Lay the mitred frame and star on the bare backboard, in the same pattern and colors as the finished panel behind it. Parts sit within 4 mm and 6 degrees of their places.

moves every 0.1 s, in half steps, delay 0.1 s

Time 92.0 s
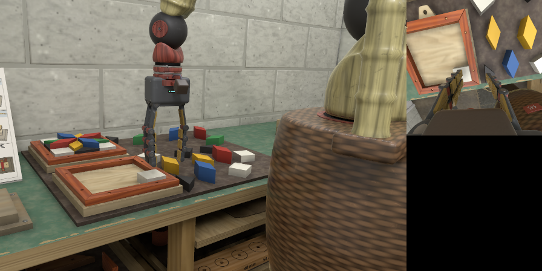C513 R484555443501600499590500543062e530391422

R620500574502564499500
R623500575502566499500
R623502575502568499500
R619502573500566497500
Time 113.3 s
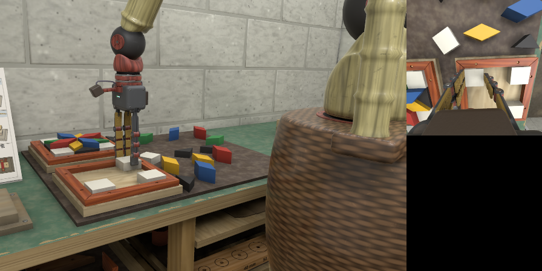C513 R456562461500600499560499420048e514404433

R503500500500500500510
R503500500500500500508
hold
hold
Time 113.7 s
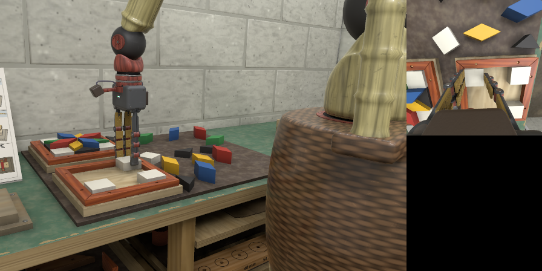C513 R456562462500600499560499420049e514404433

hold
hold
R503498498
hold
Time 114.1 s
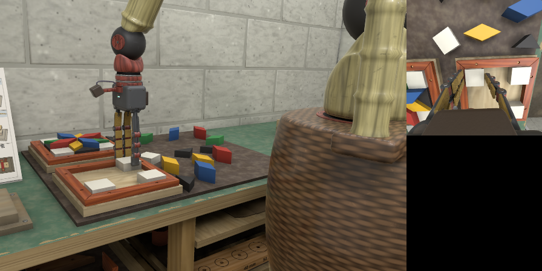C513 R456562462500600499560499420057e514404433

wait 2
R504488499
R504474499500500500505
R503456505500498500500
R506450513500494500500
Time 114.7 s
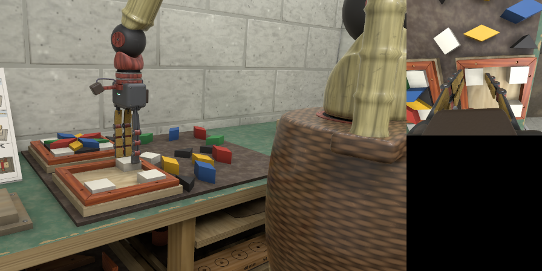C513 R456560462500600499560499420057e515402433

R515456536500482500500
R522470560500470500500
R530488584500458500500
R532500595500450500500
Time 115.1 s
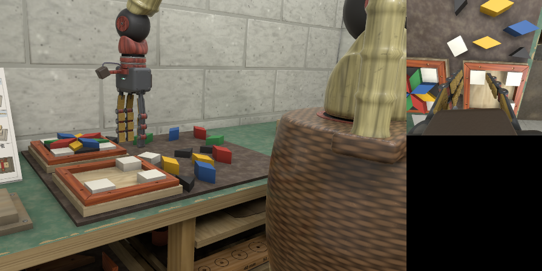C513 R459551468500600499569500428062e521398434

R533514589500454500500
R527524574500462500500
R518532546502474499500
R509536523503486500500
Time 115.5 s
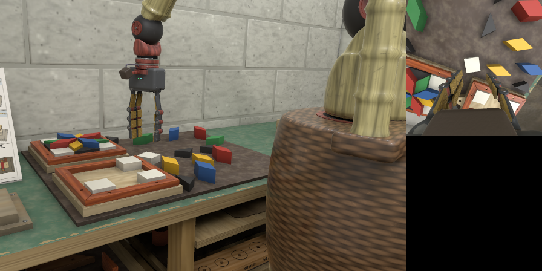C513 R464554486500600498588499452062e523401444

R505530507
R504522499
hold
R504504499
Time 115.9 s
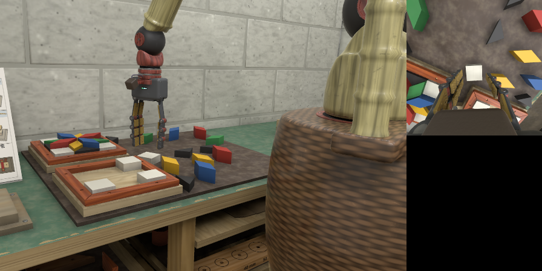C513 R465560489500600499591499458062e521405448

hold
hold
hold
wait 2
R503506498
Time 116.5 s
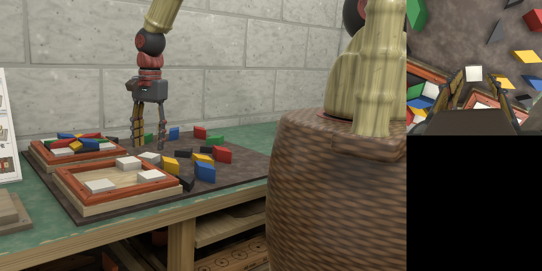C513 R465560489500600499591500458062e521405448

R502514499
R503522500
R503524500500498500500
R504522499
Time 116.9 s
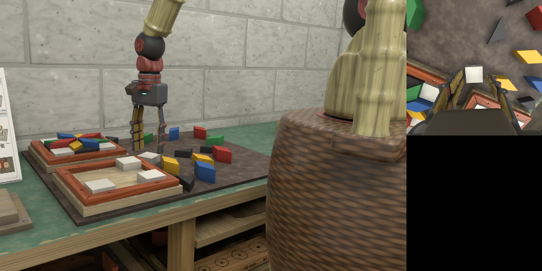C513 R465564489500600499591499458062e519407449

R504518499
R503512500
R502506499
R502502499
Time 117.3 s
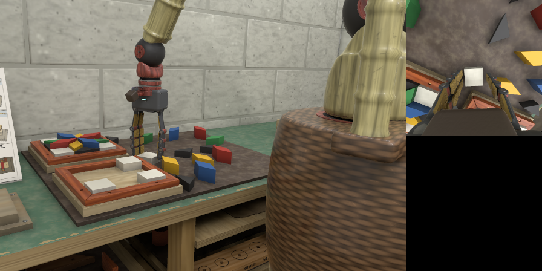C513 R465567489500600499591499459062e518410450

hold
R503500500500500500478
hold
hold
hold
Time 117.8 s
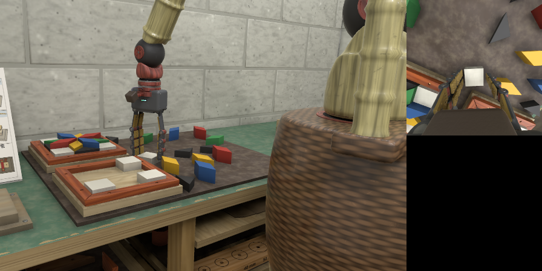C513 R465568489501600499591499459061e517410450

hold
hold
hold
hold
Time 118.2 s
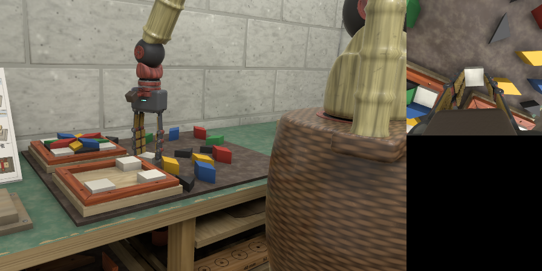C513 R465568489501600499591499459049e517410450

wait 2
R504486499
R504470499
R502448499
R501436494500502500500
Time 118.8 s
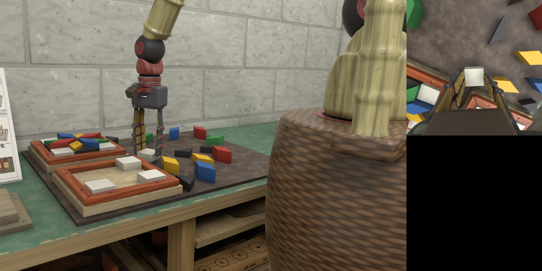C513 R465564489500600499591499459048e519408449

R492430486500506500500
R484438470500510500500
R465458446500516500500
R448478426500522500500
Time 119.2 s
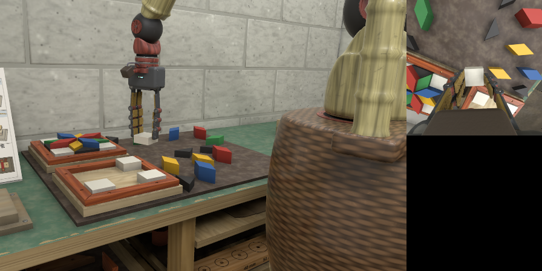C513 R462551485500600500589500454048e523400443

R440492410497526500500
R436498405498528501500
R438500404498530501500
R441500405498530501500
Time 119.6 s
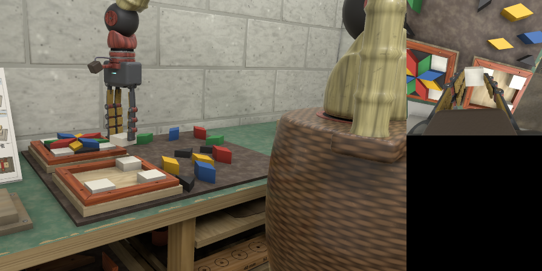C513 R449549467501600500579499438048e518399434

R439498406498528501500
R441500412500528503500
R451510427500524503500
R465518446498518501500
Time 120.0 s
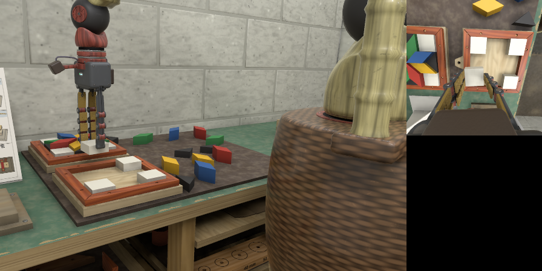C513 R436549449500600500564500423048e511401425

R483528468
R494532487498504501500
R503528498
R504518499
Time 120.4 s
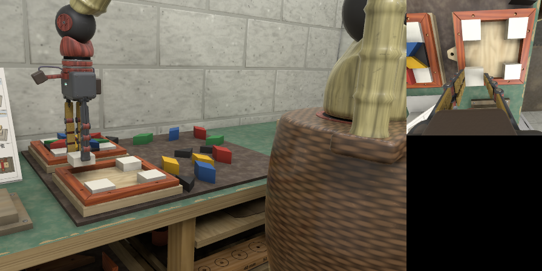C513 R432555443501600499559499420048e506406422

R504508499
hold
hold
R502498499
hold
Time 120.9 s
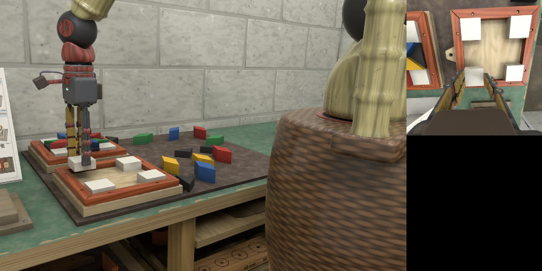C513 R432557443500600499559499420048e505407422

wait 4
R503500500
R503502500
R503506500
R503508500
R504510499
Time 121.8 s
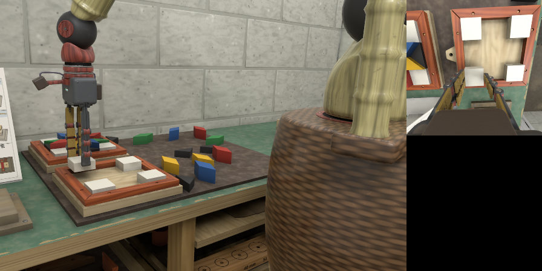C513 R432558443500600499559499420048e504407422

R503510498
R502510499
R500510500
R500510500
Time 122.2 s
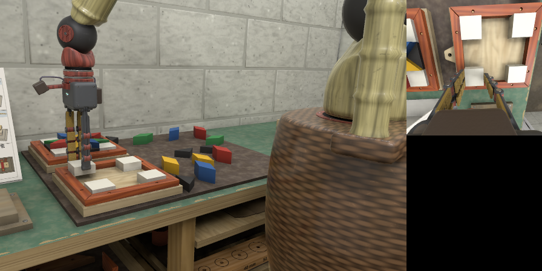C513 R432560443500600499559499420048e503409422

R500510500
R502508499
hold
hold
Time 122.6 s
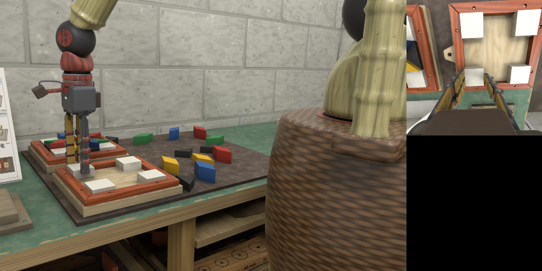C513 R432562443500600499559499420048e502411423

hold
R502500499500500500510
R502500499500500500508
hold
hold
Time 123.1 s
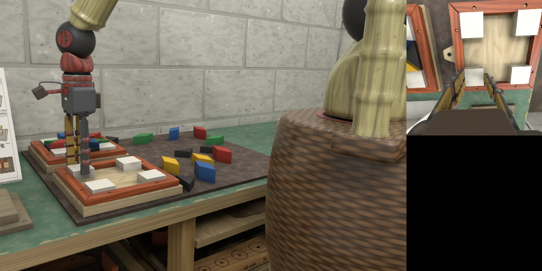C513 R432562443500600499559499420048e502411423

hold
hold
hold
hold
R504486499
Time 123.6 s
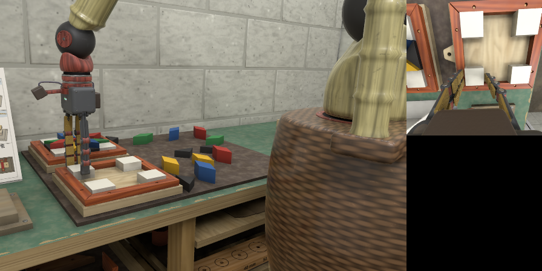C513 R431562443500600499559499420057e502411423

R503472500501500502460
R502456506501498502460
R504450517500492500460
R501454546500478500500
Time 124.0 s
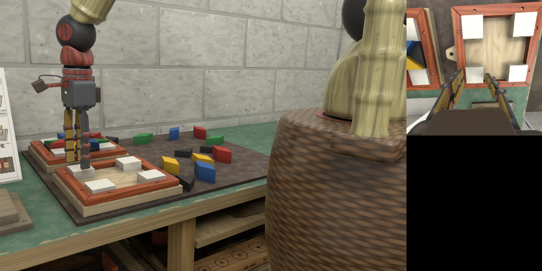C513 R432558444500600499560500420057e504408422

R501470575500464500500
R499486606500452500460
R498496626502444499464
R498498636502438499500
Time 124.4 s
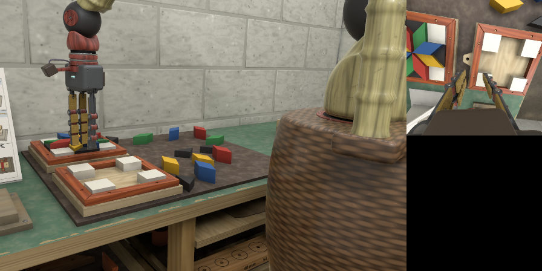C513 R431551458500600499577500436041e507406429

R499500635502436499500
R499498635501436502500
R501498634501436502500
R499496635501434502500
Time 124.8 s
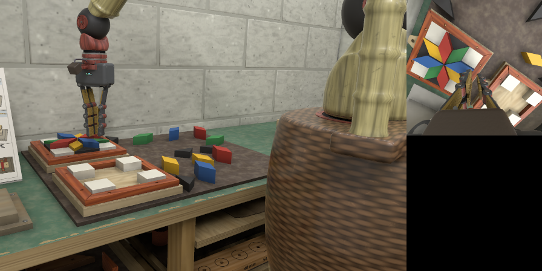C513 R430551486501600499597499475013e506412443

R499498635503434500500
R499500635503436500500
R500504629503438500500
R500514612501446502500
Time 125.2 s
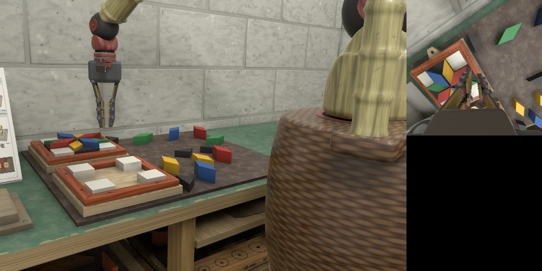C513 R429551514501600499598499521013e505423458

R501524589501456502500
R503532557501470502500
R502536528503484500500
R503530508503494500500
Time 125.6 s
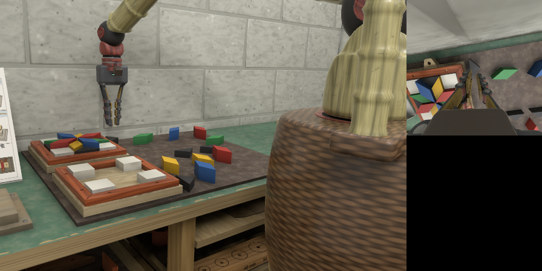C513 R428555534501600498586500551013e504436469

R502520499
R503510498
hold
R503498500
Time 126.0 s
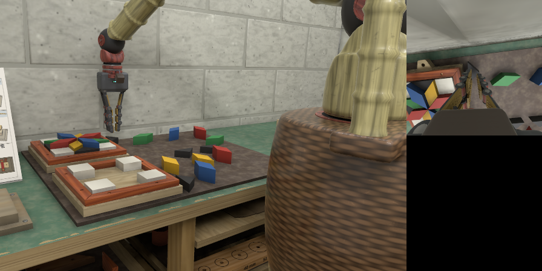C513 R428560535501600499585500553013e503439470

hold
R502498499
hold
hold
hold
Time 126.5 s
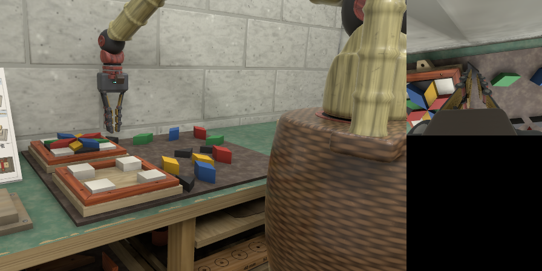C513 R428561535501600499585500553013e503440470

R503502500
R503510500
R503516500
R503518500
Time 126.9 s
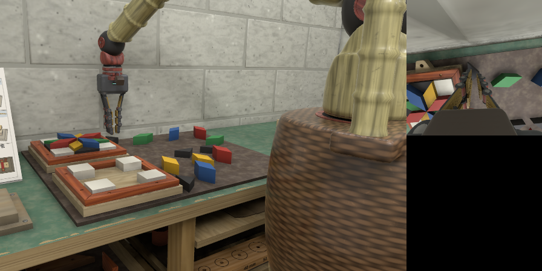C513 R428562535501600499585500553013e503441470

R504518499
R503512498
R502506499
R503500500
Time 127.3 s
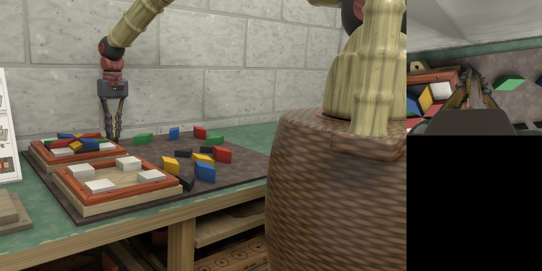C513 R428566535501600499585500553012e503443470

R505500504
R507500507
R510500510
R511500512
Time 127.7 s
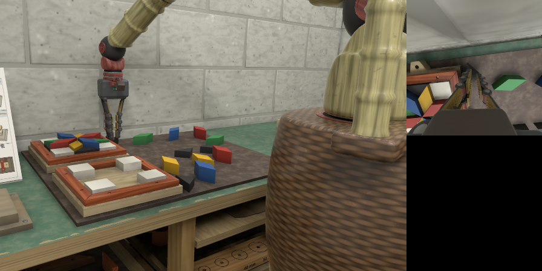C513 R429566535500600499585500553013e503444471

R510502508
hold
hold
hold
R506488501
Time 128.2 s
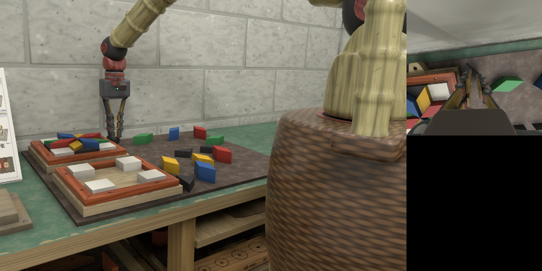C513 R429566536500600499585500553013e503444471

R506474501500500500534
R503448500500500500500
R503432498
R502432499
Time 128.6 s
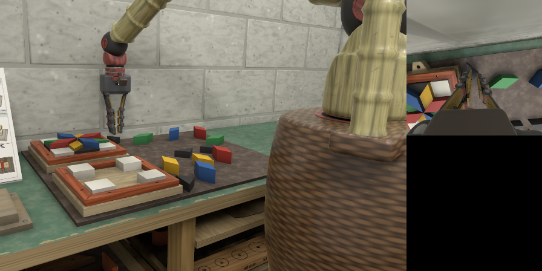C513 R430561536501600498585500553013e504440471

R500440503
R500470503
R500500503
R503530500
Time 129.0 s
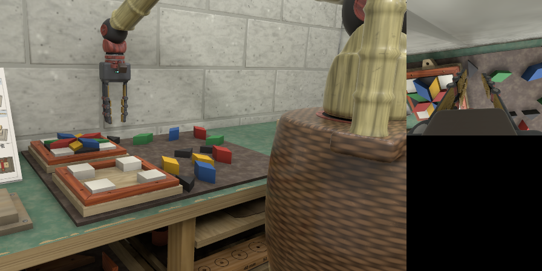C513 R430553536501600499585500553044e505435469

R503540500
R503532500
R503520498
R505508497
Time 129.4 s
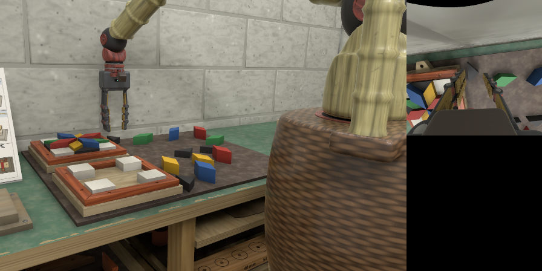C513 R430560537501600499585500553047e504439471

hold
R503496500
hold
hold
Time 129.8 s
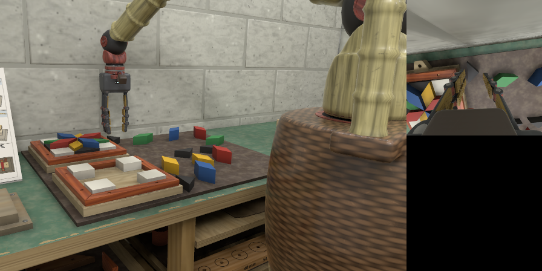C513 R430561536501600499585500553047e504440471

hold
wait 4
R501494502
hold
R501494502
